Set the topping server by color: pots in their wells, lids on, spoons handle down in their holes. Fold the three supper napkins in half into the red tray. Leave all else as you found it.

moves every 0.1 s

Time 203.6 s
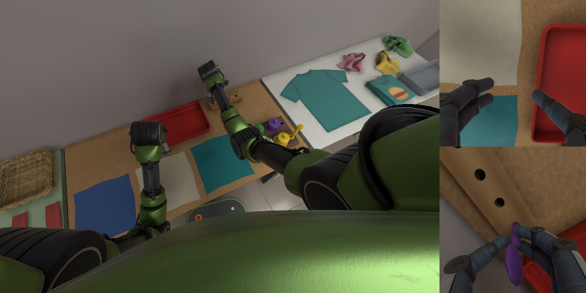C565 R490678408500600500490500401009t500486645i512513647m488512647e525633313 L440661325500600500466500594050t500534646i512467646m488467646e443654237

Rt500505500i500495500m500494500
Rt500501500i500494500m500497500
Rt500502499i500498499m500497499
Rt500506497i500496497m500495497
Rt500511495i500494496m500493496
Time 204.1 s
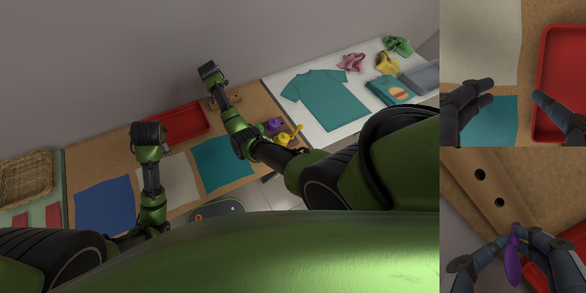C565 R490678408500600500490500401004t500488645i512510646m488509647e525633313 L440661325500600500466500594050t500534646i512467646m488467646e443654237

hold
hold
Ri500493498
hold
Ri500492497
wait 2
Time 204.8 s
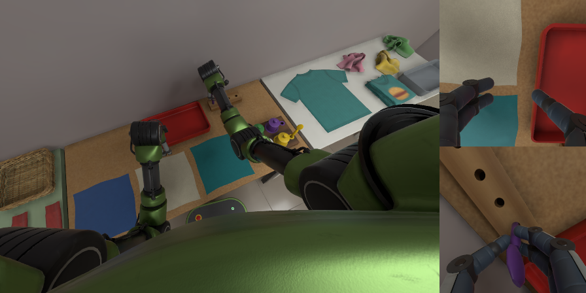C565 R490678408500600500490500401002t500490645i512510646m488508646e525633313 L440660325500600500466500594050t500534646i512467646m488467646e443654237

R500497499
R500494499
R501490499
R501485499
R501480499
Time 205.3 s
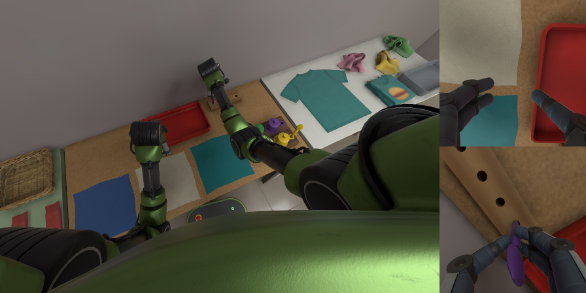C565 R490675408500600500490500401002t500490645i512510646m488508646e525633313 L440661325500600500466500594050t500534646i512467646m488467646e443654237

R501475499
R503471499500501500500
R509469498500502500500
R522475496500505500500
R536484493500508500500
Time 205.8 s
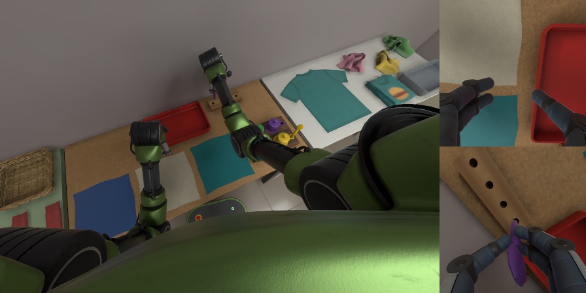C565 R493664408500600501487501401002t500490645i512510646m488508646e525632314 L440661325500600500466500594050t500534646i512467646m488467646e444654237

R546493492500510500500
R551498491500511500500
R552499492500512500500
R552500491499512499500
R552500491499512499500
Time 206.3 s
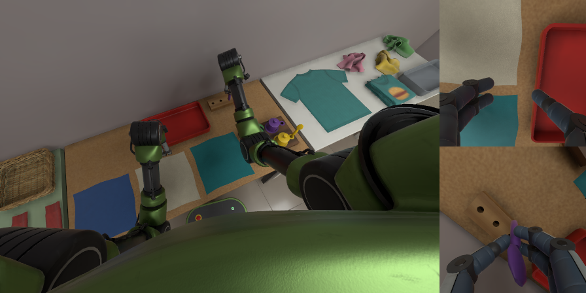C565 R516663405500600500470500405002t500490645i512510646m488508646e533637310 L440660325500600500466500594050t500534646i512467646m488467646e443654237

R552500491500512499500
R552500491500512500500
R552499491500511500500
R552499491500511500500
R552499491500511500500
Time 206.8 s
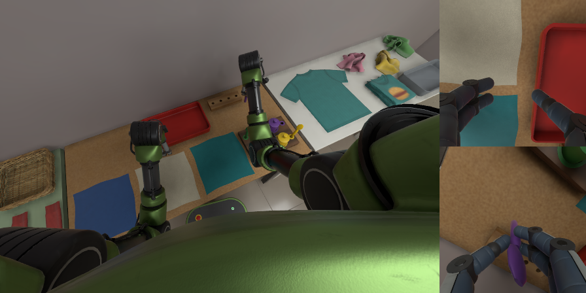C565 R538663401499600501454500411002t500490645i512510646m488508646e542641307 L440660325500600500466500594050t500534646i512467646m488467646e443654237

R552499491500512499500
R552500491500512499500
R552499492500512499500
R552500491500512500500
R552500490500512500500
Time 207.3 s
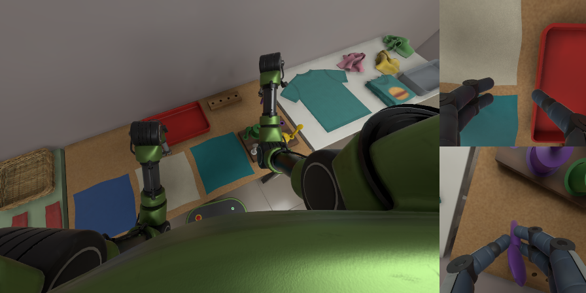C565 R560663398500600501439500421002t500490645i512510646m488508646e549642305 L440660325500600500466500594050t500534646i512467646m488467646e443654237

R551500488500511500500
R547500482500511499500
R542500474500510499500
R534500465500509500500
R528501459500508500500
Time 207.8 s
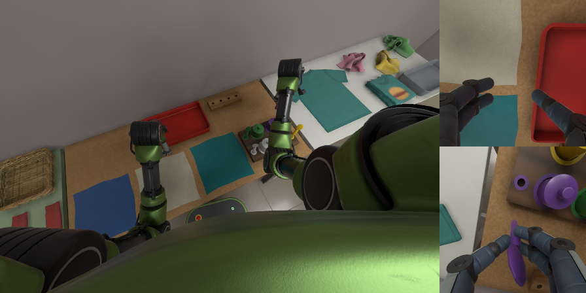C565 R580663390500600501428500431002t500490645i512510646m488508646e556644301 L441660326500600500466500594050t500534646i512467646m488467646e444654239

R522501459500507500500
R518502461499506499500
R514504467499505500500
R512507473499504500500
R508511482
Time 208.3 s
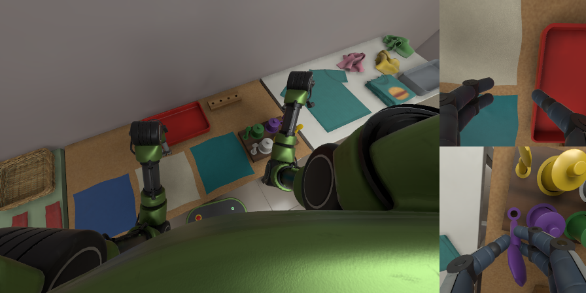C565 R586666374499600500423500437002t500490645i512510646m488508646e556649289 L440660325500600500466500594050t500534646i512467646m488467646e443654237

R504513490
R501511496
R500508498
hold
hold
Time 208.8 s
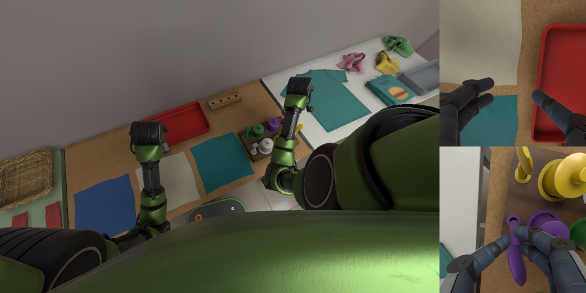C565 R587670373500600500422500437002t500490645i512510646m488508646e556650285 L440661325500600500466500594050t500534646i512467646m488467646e443654237

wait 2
R499500500
hold
R500501501
R500502500
R500503499
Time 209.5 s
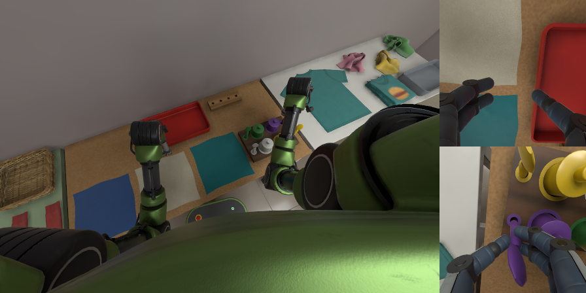C565 R587670373500600500422500437002t500490645i512510646m488508646e556650285 L440660325500600500466500594050t500534646i512467646m488467646e443654237

R500505499t500508497i500491496m500495498
R500506499
R500507499
R499508499
R499508499
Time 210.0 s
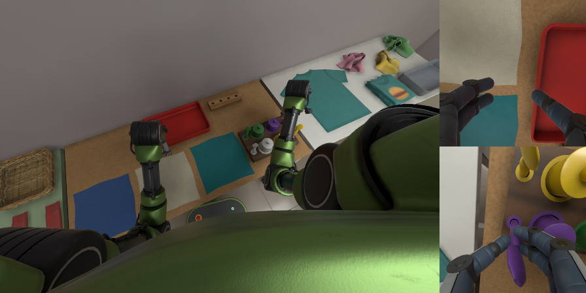C565 R587673373500600500422500437002t500490645i512509646m488508646e556651284 L440660325500600500466500594050t500534646i512467646m488467646e443654237

R499508499
R500508499
R500507499
R500505499
R500503499
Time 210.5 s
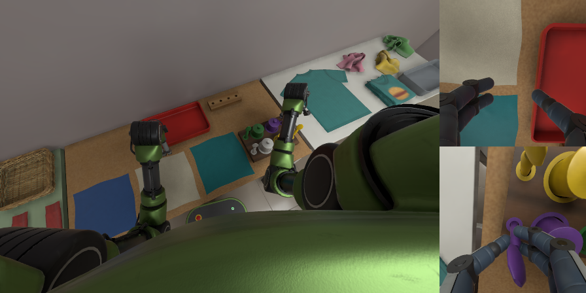C565 R587677373500600500422500437002t500490645i512509646m488508646e555651283 L440660325500600500466500594050t500534646i512467646m488467646e443654237

R499502499
hold
hold
R500501498
hold
hold
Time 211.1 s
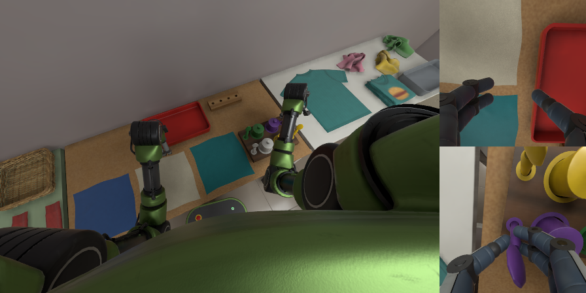C565 R587677373500600500422500437002t500490645i512509646m488508646e555651283 L440661325500600500466500594050t500534646i512467646m488467646e443654237

hold
hold
R499500499
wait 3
R500499499
Rt500506498i500494498m500496499
Rt500502499i500498499m500499499
Rt500499500i500501500m500501500
Rt500498500i500502500m500502500
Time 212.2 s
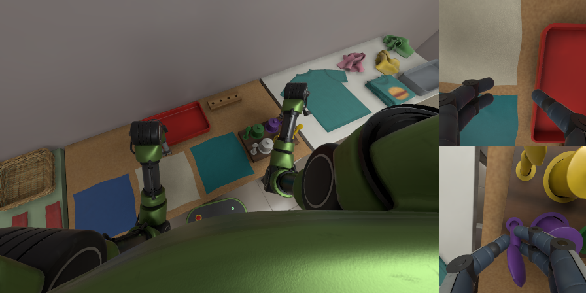C565 R587677373500600500422500437004t500489645i512511646m488509646e555651283 L440660325500600500466500594050t500534646i512467646m488467646e443654237

Rt500497500i500503500m500503500
Rt500496500i500504500m500504500
Rt500488500i500513500m500515500
Ri500515500m500517500
hold
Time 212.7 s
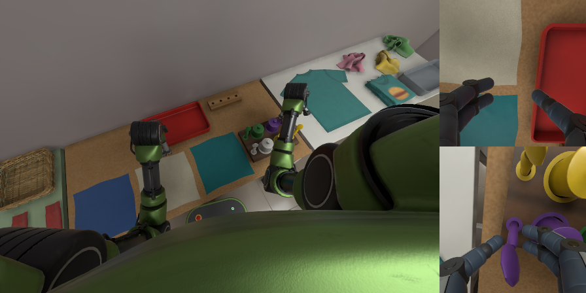C565 R587677373500600500422500437028t500477645i512523646m488523646e555651283 L440660325500600500466500594050t500534646i512467646m488467646e443654237

Ri500504500m500504500
Ri500499500
hold
Rt500499500
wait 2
Lt500502501i500498501m500498501
Lt500512503i500488503m500488503
